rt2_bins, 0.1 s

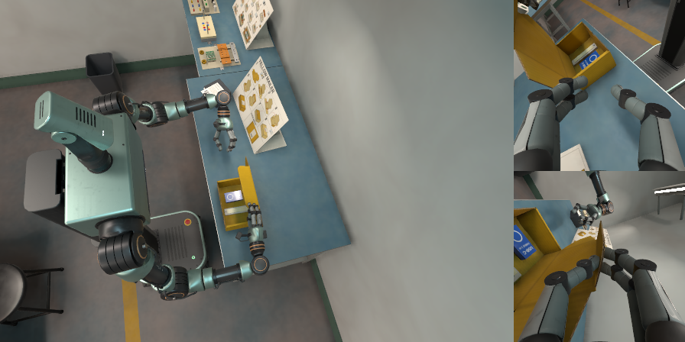R 481 -101 1037, 10 99 -2, 27 -1 96, 0, tips 0 -7 145, 12 11 147, -12 5 146. L 439 238 957, -14 -79 -59, -76 47 -45, 32, tips 0 25 145, 12 -24 146, -12 -24 146. Base. Camera 325 -425 2167, 18 38 -91, 97 -25 8

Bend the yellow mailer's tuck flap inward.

0 128 128 126 128 112 128 255 128 128 128 128 128 128 128 128 128 129 129 129 124 135 134 191 128 128 128 128 128 128 128 128 128 128 128 128
